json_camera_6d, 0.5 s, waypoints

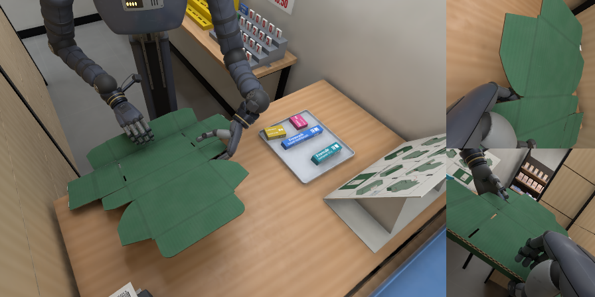R -259 -42 917, 37 78 50, 51 27 -81, 30, tips 15 25 124, 21 70 125, 4 70 125, -13 71 122, -28 72 109. L -60 5 811, -97 23 7, -24 -97 -4, 52, tips 15 -13 124, 21 -80 126, 4 -81 125, -12 -80 122, -28 -83 110. Base. Camera 734, 4 -61 -79
{"right": {"position": [-0.259, -0.042, 0.917], "rotation": [0.774, -0.557, 0.300, 0.512, 0.272, -0.815], "gripper": 0.030, "thumb": [0.015, 0.025, 0.124], "index": [0.021, 0.070, 0.125], "middle": [0.004, 0.070, 0.125], "ring": [-0.013, 0.071, 0.122], "little": [-0.028, 0.072, 0.109]}, "left": {"position": [-0.060, 0.005, 0.811], "rotation": [-0.060, 0.053, -0.997, -0.236, -0.971, -0.037], "gripper": 0.052, "thumb": [0.015, -0.013, 0.124], "index": [0.021, -0.080, 0.126], "middle": [0.004, -0.081, 0.125], "ring": [-0.012, -0.080, 0.122], "little": [-0.028, -0.083, 0.110]}, "base": [0.000, 0.000, 0.000]}

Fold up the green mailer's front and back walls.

{"right": {"position": [-0.253, -0.036, 0.913], "rotation": [0.792, -0.525, 0.313, 0.513, 0.291, -0.808], "gripper": 0.079, "thumb": [0.015, 0.000, 0.124], "index": [0.021, 0.093, 0.125], "middle": [0.004, 0.094, 0.125], "ring": [-0.013, 0.093, 0.122], "little": [-0.027, 0.093, 0.107]}, "left": {"position": [-0.060, 0.005, 0.811], "rotation": [-0.060, 0.052, -0.997, -0.236, -0.971, -0.036], "gripper": 0.052, "thumb": [0.015, -0.013, 0.124], "index": [0.021, -0.079, 0.125], "middle": [0.004, -0.081, 0.126], "ring": [-0.012, -0.081, 0.122], "little": [-0.028, -0.082, 0.109]}, "base": [0.000, 0.000, 0.000]}
